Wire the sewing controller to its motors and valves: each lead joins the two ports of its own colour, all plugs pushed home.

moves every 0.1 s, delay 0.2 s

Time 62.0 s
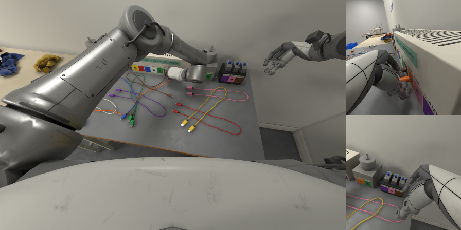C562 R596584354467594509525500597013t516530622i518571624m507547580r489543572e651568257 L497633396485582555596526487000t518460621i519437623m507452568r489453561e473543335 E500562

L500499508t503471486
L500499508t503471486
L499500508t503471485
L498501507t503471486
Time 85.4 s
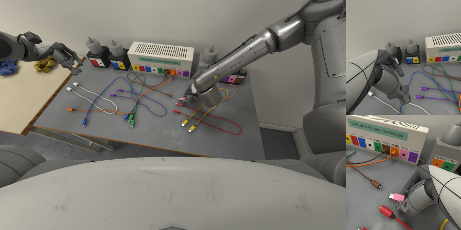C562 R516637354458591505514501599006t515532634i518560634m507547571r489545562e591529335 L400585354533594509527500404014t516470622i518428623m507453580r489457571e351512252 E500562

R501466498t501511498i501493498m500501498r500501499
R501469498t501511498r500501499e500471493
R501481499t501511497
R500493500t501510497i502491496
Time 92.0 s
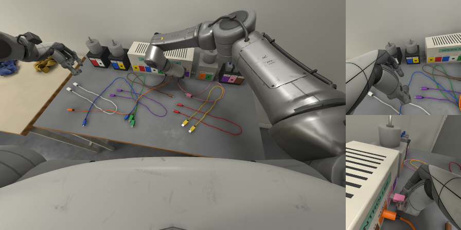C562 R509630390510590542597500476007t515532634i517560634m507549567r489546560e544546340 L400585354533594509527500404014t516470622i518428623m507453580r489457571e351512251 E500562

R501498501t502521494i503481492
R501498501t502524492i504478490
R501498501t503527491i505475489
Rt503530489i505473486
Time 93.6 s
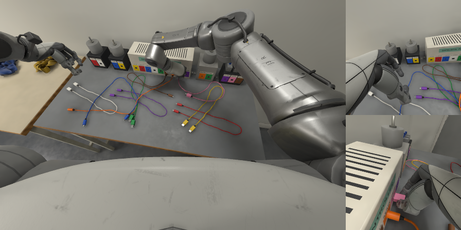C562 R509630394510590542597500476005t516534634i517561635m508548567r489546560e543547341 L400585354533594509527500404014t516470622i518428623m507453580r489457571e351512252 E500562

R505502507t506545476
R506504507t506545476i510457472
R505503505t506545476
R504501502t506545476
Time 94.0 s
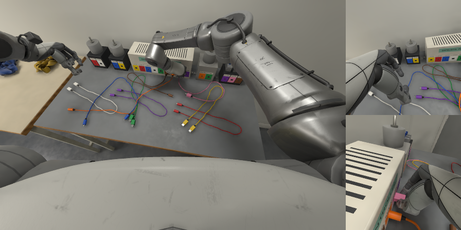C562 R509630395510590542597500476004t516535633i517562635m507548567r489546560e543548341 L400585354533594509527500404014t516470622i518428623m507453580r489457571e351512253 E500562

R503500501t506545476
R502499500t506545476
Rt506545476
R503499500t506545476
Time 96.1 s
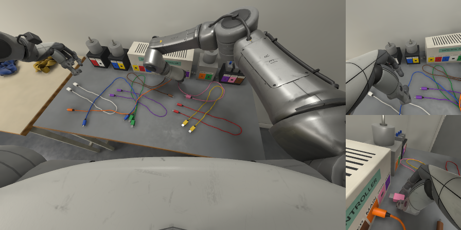C562 R508630385511590542597500476006t516533634i519562635m507549566r488547559e545545341 L400585354533594509527500404014t516470622i518428623m507453580r489457571e351512251 E500562

R501496497500496500500
R502491494500488500500
R503489491500483500500
R504491489499482500500t503522493i502480492r501499501
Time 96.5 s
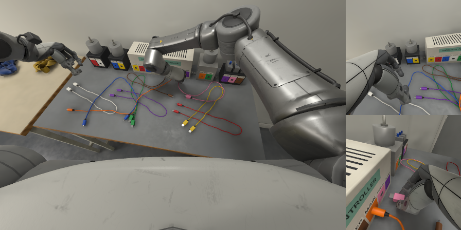C562 R508629384509590543598500480006t516533634i518562635m507549567r488547559e546545340 L400585354533594509527500404014t516470622i518428623m507453580r489457571e351512251 E500562

R504494489499482500500t504525491i503477490
R504495491499482500500t505529489i505473488
R504497491499482500500t505532487i506470486
R504497491500482500500t506535485i507467483
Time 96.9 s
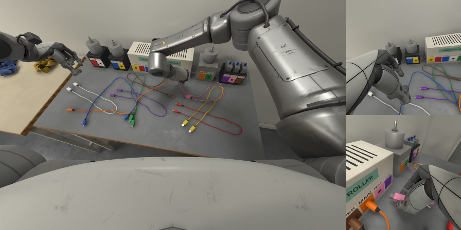C562 R509626380497590543600500506006t516534634i517562635m507549567r489546560e552537341 L400585354533594509527500404014t516470622i518428623m507453580r489457571e351512251 E500562

R505498491500481500500t506536483i507466481
R505498491500481500500t506536483
R505499491499482500500t505536484
R505500491499482500500t506535484
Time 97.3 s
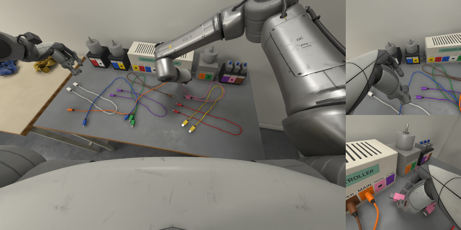C562 R510626377486590540594500533005t516534634i517562635m507549567r489546560e559532341 L400585354533594509527500404014t516470622i518428623m507453580r489457571e351512251 E500562

R505501491500482500500t506536484
R505501491500482500500t506536484
R505502490500481500500t506536484i507466482
R505503490500482500500t506536484
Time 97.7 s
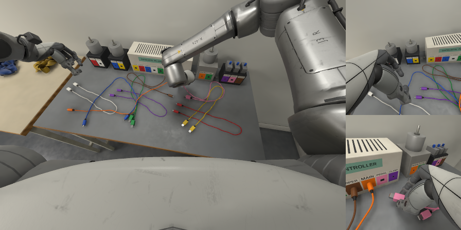C562 R511626373476591535582500557005t516534634i518562635m507549567r489546560e566527340 L400585354533594509527500404014t516470622i518428623m507453580r489457571e351512251 E500562

R505505490500482500500t505532486i506469484e513493497
R505506489499482500500t506534485i507468483
R504511488499486500500t506536484i507466482
R503519486500493500500t505532486i506469484
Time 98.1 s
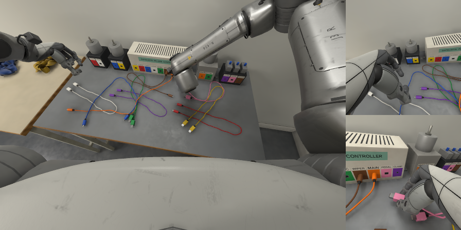C562 R512628369468591527564500577005t516534634i517562635m507549567r489546560e572524339 L400585354533594509527500404014t516470622i518428623m507453580r489457571e351512251 E500562

R501522489t504524491i504477490m500500499r499501499
R499518495t503517495i502484494
R499511499i501483494
Rm500500501
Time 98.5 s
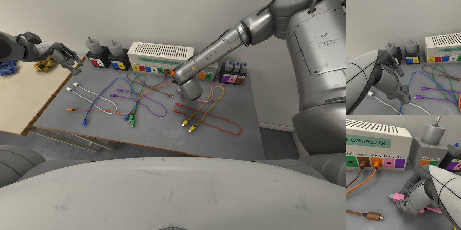C562 R512635365466591523557500582005t516534634i520562636m507549567r489547560e574528339 L400585354533594509527500404014t516470622i518428623m507453580r489457571e351512251 E500562

Rr500500501
Rt504519494i503481493
R501499499500499500500t504518494i503483493
hold
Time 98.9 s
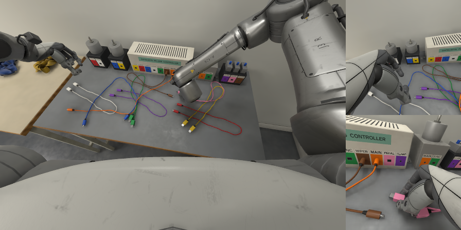C562 R512638365466591523557500582006t516534634i517562636m507549567r488547560e573531340 L400585354533594509527500404014t516470622i518428623m507453580r489457571e351512251 E500562

Rt503512497i502488496
Rt501504499i501496499
Rt500499500i500501500
hold
Rt500499500i500501500
hold
Rt499497500i499503500
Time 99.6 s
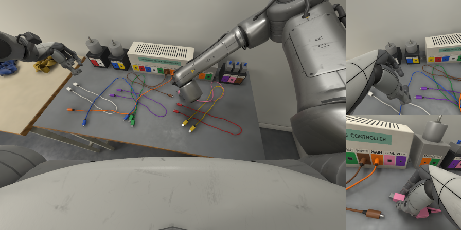C562 R512637365466591523556500583009t515532634i517564636m507549568r488547560e573531340 L400585354533594509527500404014t516470622i518428623m507453580r489457571e351512251 E500562

Rt499494499i498509499m500500502r500498503
Ri499508499m500498507r501497507
Ri500505500m500496507r501497507
Rt500501500m500499505r501498507
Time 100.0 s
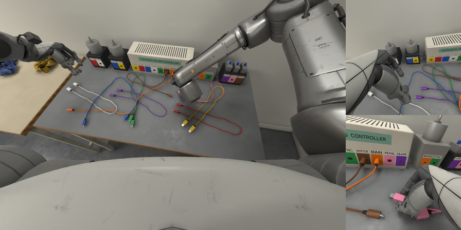C562 R512637365466591523556500583015t515528634i516569636m507549569r488546562e573531340 L400585354533594509527500404014t516470622i518428623m507453580r489457571e351512251 E500562

Rt500503501i500499500m500500502
Rt501504501m500500502r500500503
Rm500500502
Rm500500502
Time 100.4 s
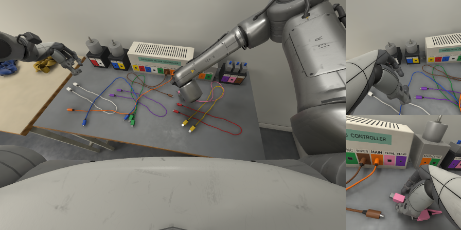C562 R512637365466591523556500583016t515528634i516572636m507547575r490543570e573531340 L400585354533594509527500404014t516470622i518428623m507453580r489457571e351512251 E500562

Rm500500502r500500501
R501496499m500500502
R504484497m500500502
R508471494m500500502
R514467490m500501502
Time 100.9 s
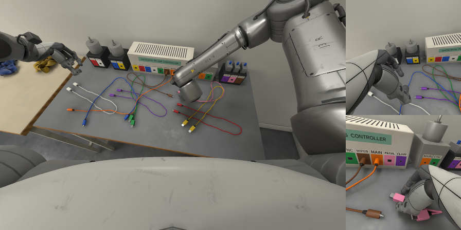C562 R512637365466591523556500583013t515530635i516572635m507546577r489544571e573530340 L400585354533594509527500404014t516470622i518428623m507453580r489457571e351512251 E500562

R517472487
R519485487e514485493
R517497489
R510501493
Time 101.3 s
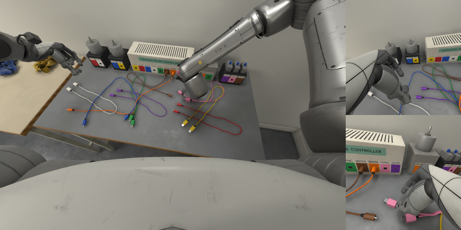C562 R517625362466591523556500583013t515530634i516572635m507547580r489544571e580520337 L400585354533594509527500404014t516470622i518428623m507453580r489457571e351512251 E500562

hold
hold
R498501500
R488509506501501501500
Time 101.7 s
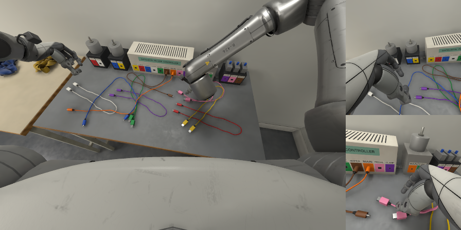C562 R521625359466591523556500583013t515530634i516572635m507547580r489544571e583519336 L400585354533594509527500404014t516470622i518428623m507453580r489457571e351512251 E500562

R477519512501503501500
R477526513
R484527509
R493523504
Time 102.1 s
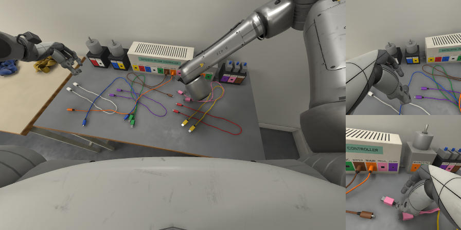C562 R516629362466591524558500582013t515530634i516572635m507547580r489544571e577524338 L400585354533594509527500404014t516470622i518428623m507453580r489457571e350512251 E500562

R498517500
R500509499
hold
hold
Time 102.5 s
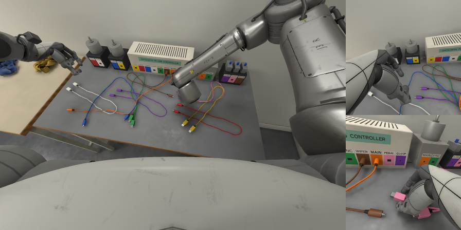C562 R511638364466591525558500581012t515531634i516572635m507547580r489544571e573532340 L400585354533594509527500404014t516470622i518428623m507453580r489457571e351512251 E500562

Rt500497501i500499500
Rt500499501
Rt500503500i500496500
hold
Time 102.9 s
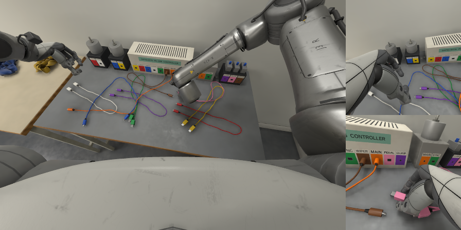C562 R511638365465590524558501581011t515532634i516571635m507547580r489544571e573532341 L400585354533594509527500404014t516470622i518428623m507453580r489457571e351512252 E500562

Ri500495500
Rt500504500i500494500
Ri501494500
Ri501493500
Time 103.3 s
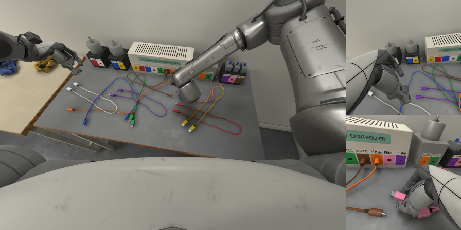C562 R511638365465590524558500581010t515532634i517569636m507547580r489544571e573532341 L400585354533594509527500404014t516470622i518428623m507453580r489457571e351512252 E500562

Rt501505500i501493500
Rt500504499i500495498
Rt501513497i502487495m500500498r500500498
R501507500t502521493i503480491m500500496r500500497
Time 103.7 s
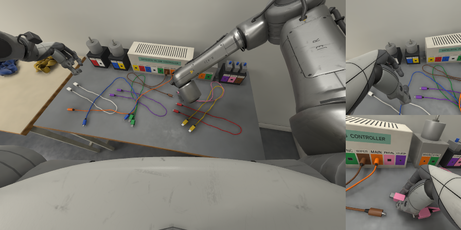C562 R511637365465590524558501581007t515532635i517564637m507547580r489544571e573532341 L400585354533594509527500404014t516470622i518428623m507453580r489457571e351512252 E500562

Rt502523492i504478490r500500497
Rt502524492m500500497r500500497
Rt502523492i504479491m500500497r500500497
Rt502523492m500500497r500500497
